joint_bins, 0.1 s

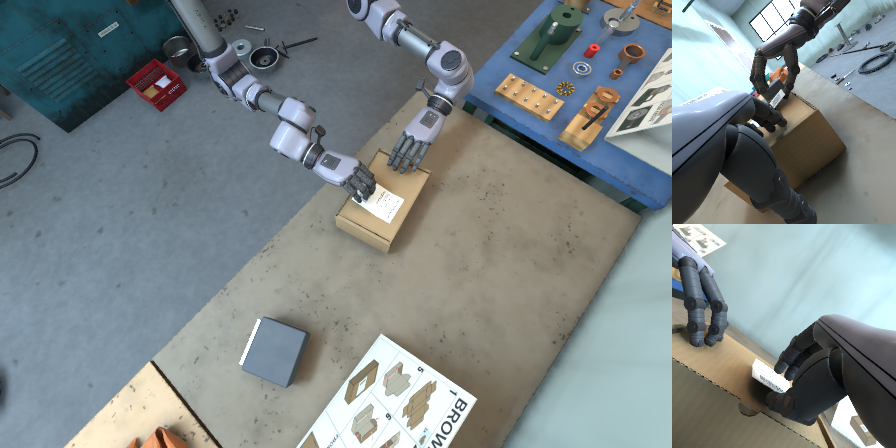R joints 8 -2 102 23 -35 -24, 624 -207 102, 63 16 -76, 74 18 65, 23, tips 16 26 124, 22 64 125, 5 64 125, -12 63 121, -31 63 110. L joints 47 -12 47 51 -80 -80, 623 -46 63, 4 -40 -91, -7 91 -41, 96, tips 15 12 123, 26 -102 125, 5 -106 125, -16 -106 122, -40 -102 103. Torso joints 445. Base. Camera 843 -496 802, -28 22 -93, 72 69 -5

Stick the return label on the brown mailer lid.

128 128 128 128 128 128 133 128 124 128 128 131 128 128 131 128 128 130 128 127 133 128 128 128 128 128 128 128 230 128 128 128 128 128 128 128 128 128 128 128 128 128 128 128 128 128 128 128
